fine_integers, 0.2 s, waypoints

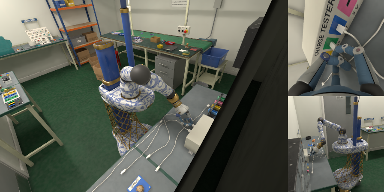R 546 86 56, 75 -3 -66, -65 12 -75, 13, tips 0 29 102, 8 2 139, -6 2 137. Base. Camera 723 -496 759, -56 54 -63, 73 68 -7
54584,8639,5580,-15928,18153,-7571,1285,0,2862,10195,817,208,13902,-576,235,13724,0,0,0

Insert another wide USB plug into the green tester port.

54328,8545,5459,-15906,18123,-7602,1342,0,2859,10270,117,608,13702,863,-480,12481,0,0,0
